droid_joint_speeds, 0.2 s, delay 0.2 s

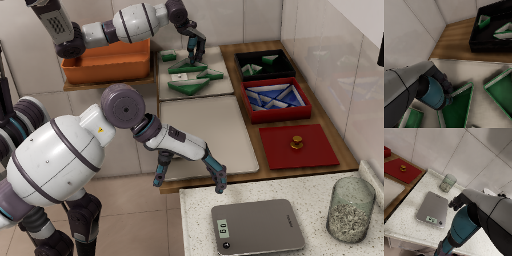R joints 34 35 -35 121 29 -85 31, 597 -121 204, 0 0 -100, 97 26 0, 119, tips 21 -14 152, 30 130 154, 6 130 154. L joints -18 30 47 99 24 -80 37, 256 791 33, -7 -20 -98, -32 -92 21, 0, tips 21 -49 153, 34 -67 154, 9 -68 154. Torso joints 568. Base. Camera 899 -774 864, -32 75 -58, 93 36 -6

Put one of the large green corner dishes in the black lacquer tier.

[0.00, 0.00, 0.00, 0.00, 0.00, 0.00, 0.00, 0.00, 0.000, 0.000, 0.000, 0.000, 0.000, 0.000, 0.000, 0.000, 0.000, -0.02, 0.02, 0.05, 0.08, 0.03, -0.09, 0.01, 1.00, 0.000, 0.000, 0.000, 0.000, 0.000, 0.000, 0.000, 0.000, 0.000, 0.000, 0.000, 0.000, 0.00]
